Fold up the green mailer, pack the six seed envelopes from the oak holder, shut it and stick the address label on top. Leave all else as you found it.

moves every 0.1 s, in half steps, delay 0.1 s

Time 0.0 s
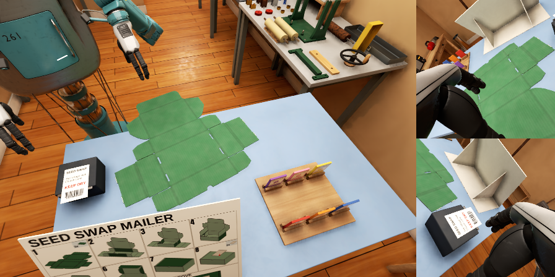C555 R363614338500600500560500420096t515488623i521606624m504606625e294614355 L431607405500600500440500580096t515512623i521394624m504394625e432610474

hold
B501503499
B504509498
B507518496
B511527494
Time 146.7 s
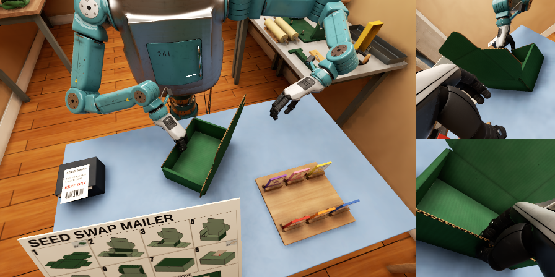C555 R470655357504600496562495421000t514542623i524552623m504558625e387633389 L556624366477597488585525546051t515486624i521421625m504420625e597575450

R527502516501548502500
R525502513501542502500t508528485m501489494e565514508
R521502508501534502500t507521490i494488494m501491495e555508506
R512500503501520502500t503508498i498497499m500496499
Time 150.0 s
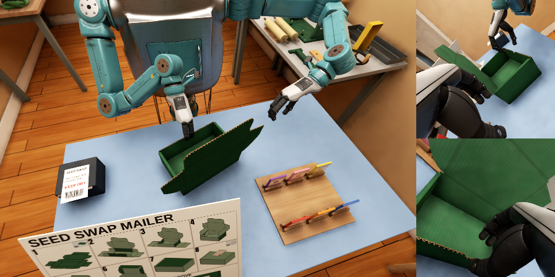C555 R477637360502600494527494404034t515522624i521572625m504572625e407629381 L552625365481597487585523547051t515486624i521421625m504420625e597576449

R496456495e480396411 L452512491498494490500
R497454497e489408437 L453512493498494490500
R493438485497500499500e491418451 L434520490497494484500t500499500i500501500
R486416465488500497500e483414457 L403530484496490476500t500492499i500505499m500502499
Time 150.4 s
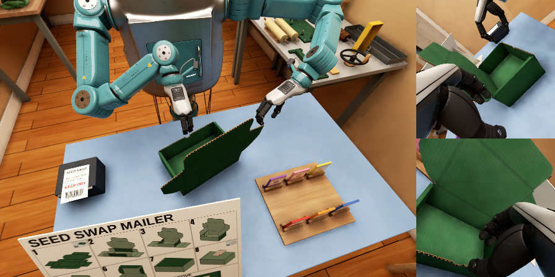C555 R476626358502600493527492404034t515523624i521572625m504572625e404609366 L541628363491598485585515551050t515486624i521421625m504420625e597576444

R480402450482498495500e465392456 L384536480494488472500t500499500i500501500m499500500
R476396441477498493500e448372462 L378538478494486472500t500490499i500506500m500504500
R476396436474498492500t501497500i500502500m500503500e439364477 L398554478493488479500t500500501i500501501m500501501
R475396435474498492500e442388493 L433578478494492487500t500497500i500504500m500504500
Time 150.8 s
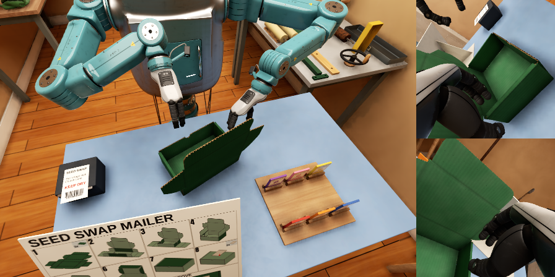C555 R471605346507597476527475407035t515522624i521572625m504572625e394583358 L518638359511598482582502558039t515479624i521426625m504423625e591580422

R475396435475498494500e449426503 L467592484497496493500t500497500i500505500m500505500
R476396436475498494500e455452507 L490590492t500496500
R480420450480498494500t500499500e467470508 L500566496t500491500i500509500m500509500
R489460476 L502532499t500491500i500505500m500511500
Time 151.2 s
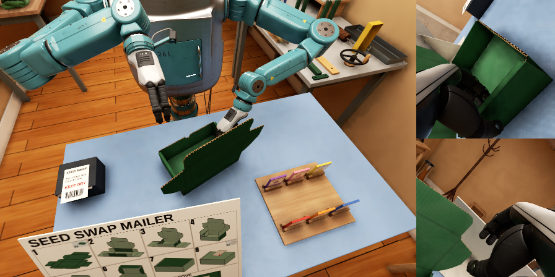C555 R466584332512591461527459413039t515520624i521574625m504575625e385571359 L514655356514597481581500559030t515475624i521432626m504429625e587589415

Lt500496500i500506500m500505500
L503502501t500497500i500504500m500505500
Lt500495499i500505499m500501500
Lt501487496i500508497m500504498
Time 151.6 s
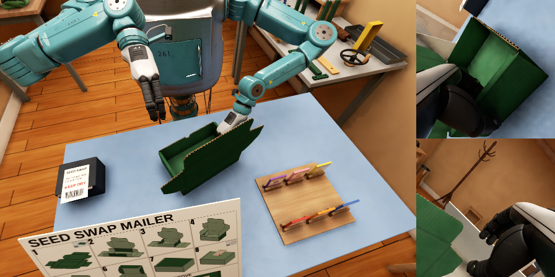C555 R466583332512591460527458413040t515519624i521574625m504575625e384570360 L514656356514597480581500559017t515469624i521438625m504437625e586590416

Lt499500500i500501500m500501500
Lt500497499i500503500m500502500
Lt501487495i499510497m500505499
Lt503473488i499519492m500510496
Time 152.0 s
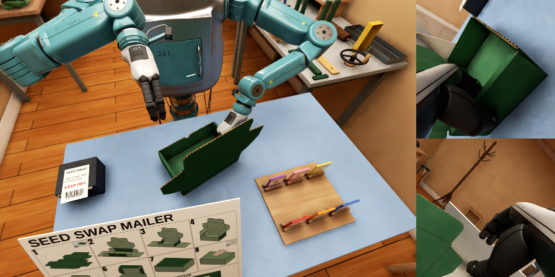C555 R466583332512591460527458413040t515519624i521574625m504575625e384570359 L514656356515597480581500559008t516463623i521442625m504440625e586590416

Lt503473487i499519491m500509496
Lt503474488i499519491m501508496
Li498520491m501508497
hold
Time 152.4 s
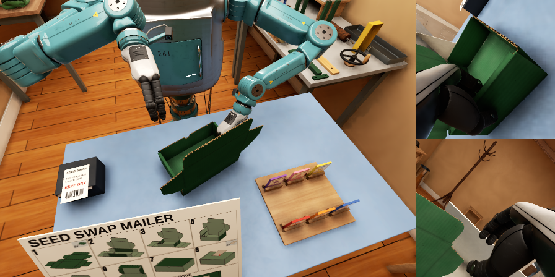C555 R466583332512591460527458413040t515519624i521574625m504575625e384570359 L514656356514597480581500559004t516461622i523443624m505442624e586590416

L499500492500506500500t503474487
L496500477500520500500
L494500463500532500500
L493500450502538499500
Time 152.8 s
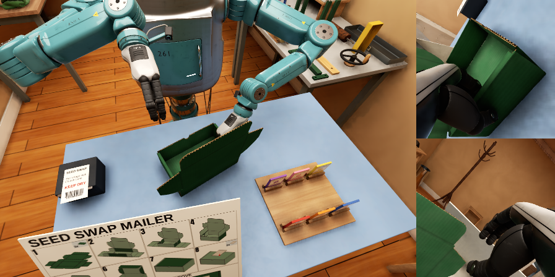C555 R466583332512591460527458413040t515519624i521574625m504575625e384570359 L513656352512597479588500548004t516461622i521443624m504442624e585587412

L490500449500540500500
L490500454500536500500
L492500468500526500500t501486495i499510496m500504498
L495500485t499500500i500501500m500499500
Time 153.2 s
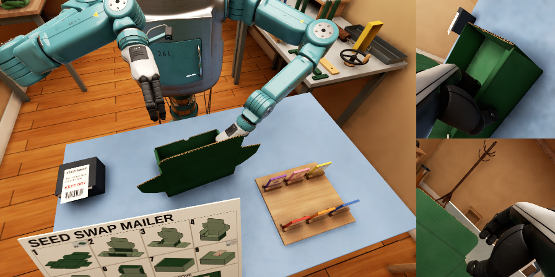C555 R466583332512591460527458413040t515519624i521574625m504575625e384570359 L511656343506597477597500526004t517461622i521443625m504443624e580584404

Lt500501500i500499500
Lt500501500i500499500m500498500
Lt500501500i500498500m500498500
Lt500502500i500498500m500497500
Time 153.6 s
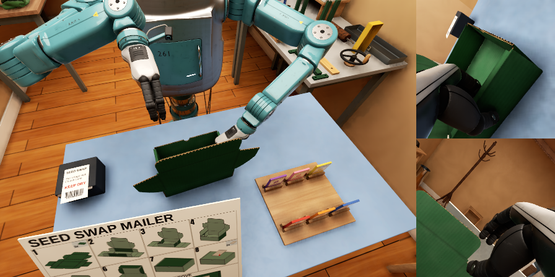C555 R466583332512591460527458413040t515519624i521574625m504575625e384570359 L511656342506597477597500524009t516464623i521440625m504441624e580584404

L500500500t499507501i500494500m500495501
Lt499508501m500495501
hold
hold
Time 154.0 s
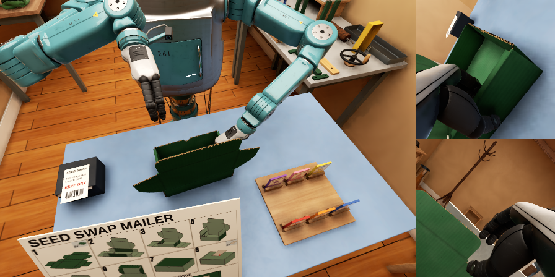C555 R466583332512591460527458413040t515519624i521574625m504575625e384570359 L511656342506597477597500524021t515471624i521435625m504435625e580584404

Lt500505500i500495500m500494500
Lt500506500i500494500m500493500
hold
hold
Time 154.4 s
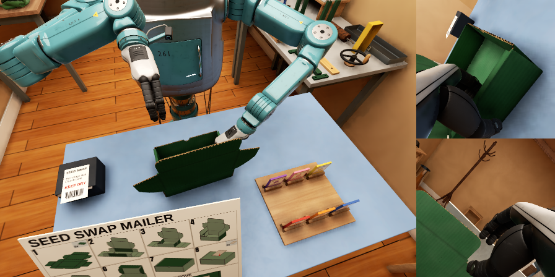C555 R466583332512591460527458413040t515519624i521574625m504575625e384570359 L511656342506597477597500524033t515477624i521429625m504429625e580584404

hold
hold
L500468500
L500414500
L500404500
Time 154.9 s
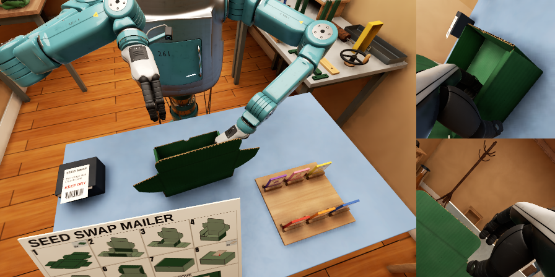C555 R466583332512591460527458413040t515519624i521574625m504575625e384570359 L511651342506597477597500524035t515478624i521428625m504428625e581581405

L500446500
hold
hold
hold
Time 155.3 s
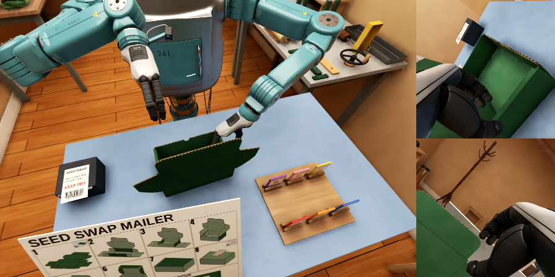C555 R466583332512591460527458413040t515519624i521574625m504575625e384570359 L511641342506597477597500524035t515478624i521428625m504428625e582578405

R510500463500498500500 L475500507505494502500t500507500i500494500m500494500
R520500427500496500500 L450498511513488505500t500504500i500497500m500497500
R530510416 L440498512516486506500t500508500i500492500m500492500e471492465
R540520423502498499500t500502500i500498500m500498500 L441498511516486506500t500502500i500498500m500498500
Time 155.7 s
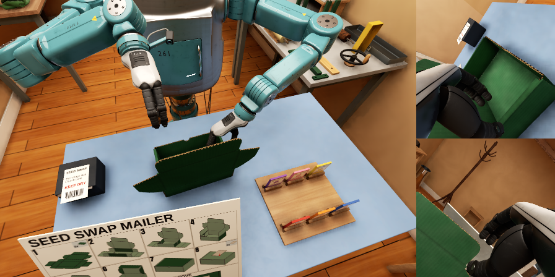C555 R469583322512591460528458414040t515519624i521574625m504575625e386572359 L504641344505598483595500530043t515482624i521425625m504424625e578577401

R546526431t500504500m500499500e541508493 L442498513514486507500t500507500i500493500m500493500
R542524437t500502500m500498500 L442500513514486507500t500502500i500498500m500499500
R527514462t500504500i500498500 L442506513516486506500t500507500i500493500m500493500
R509506487500500500500t500499500i499500500 L448518512513488505500t500511500i500490500m500490500
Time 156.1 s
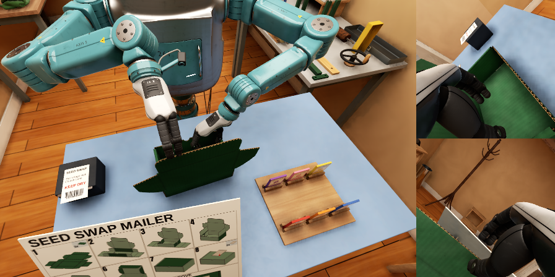C555 R477588308512591462528460413035t515522624i521572625m504573625e394573358 L492641347502600494592500540053t515487624i521419625m504419625e572577395

L467550508508492503500t500516500i500485500m500485500
R500500500i500501500 L486580504
L496592502e485546496
L500586500e485542496
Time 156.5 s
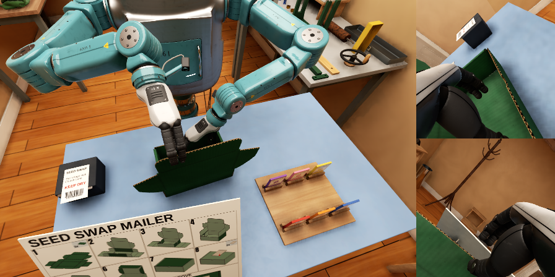C555 R478588308512591462529460413036t515521624i521572625m504572625e394573358 L485653349500600500590500544083t515502624i521404625m504404625e567585392

L500566500e488534499
L500544500
L503522501500500500500
Lm500497501
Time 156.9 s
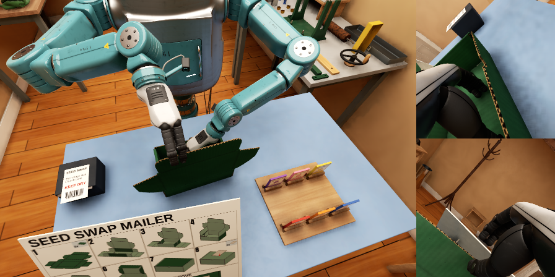C555 R478588308513591461529459413036t515521624i521572625m504572625e394573358 L485663348499600499590501544085t515504624i521404625m504406624e566590392

L505520502t501499501
Lt501498501m499496501
Lm499495501
Lm499495502
Lt501498501m499494502
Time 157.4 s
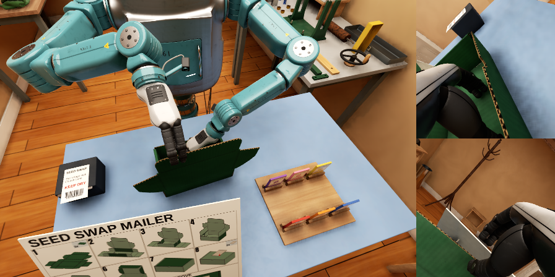C555 R478588308513591461528459413036t515521624i521572625m504572625e394574358 L485663348499600499590501544085t515504624i521404625m504406624e565590392

R500500496 Lt501497501
Lm499493501
hold
Lm499492501
